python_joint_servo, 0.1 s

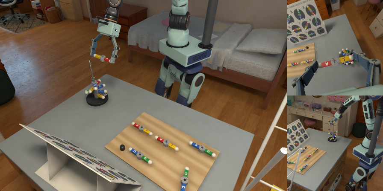R joints -34 14 -42 115 42 33 123, 564 31 1132, 46 18 -87, 36 -93 0, 127. Torso joints 434. Base. Camera 892 942 1641, -42 -66 -63, -84 55 -2
arm.servo_j([-0.599, 0.249, -0.726, 2.013, 0.736, 0.574, 2.146])
arm.gripper.move(0.127)
torso.move(0.434)
base.move(0.000, 0.000, 0.000)

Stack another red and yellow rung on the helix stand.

arm.servo_j([-0.516, 0.284, -0.720, 1.961, 0.777, 0.629, 2.069])
arm.gripper.move(0.112)
